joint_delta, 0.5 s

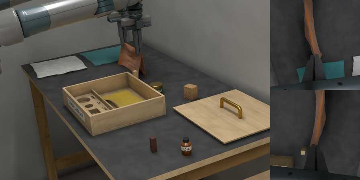R joints 96 2 -106 52 -76 81 -38, 751 5 117, 0 0 -100, 100 -7 0, 3. L joints 97 23 -107 64 102 -80 -55, 762 195 117, 0 0 -100, -100 6 0, 3. Torso joints 724. Base. Camera -74 -1775 741, 38 85 -38, 90 -44 -9

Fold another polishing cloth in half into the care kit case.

R551519522524521548500497 L544497529504518437514497 B500500500
